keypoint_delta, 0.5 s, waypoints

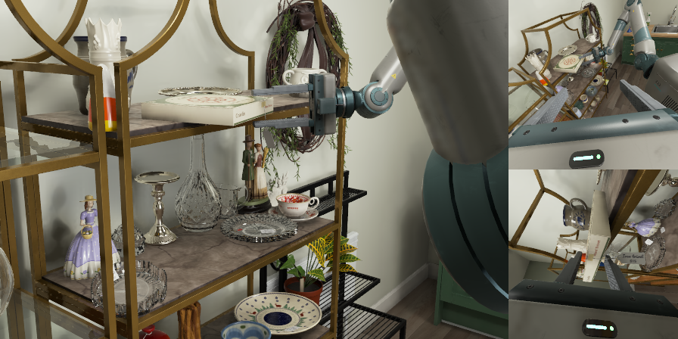R 10 156 1206, -98 5 -18, 5 100 1, 56. L 100 -84 668, 1 48 88, 100 5 -4, 128. Camera 541, 0 23 97, 100 -1 0

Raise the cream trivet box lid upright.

R512474494497554482528549490 L500500500
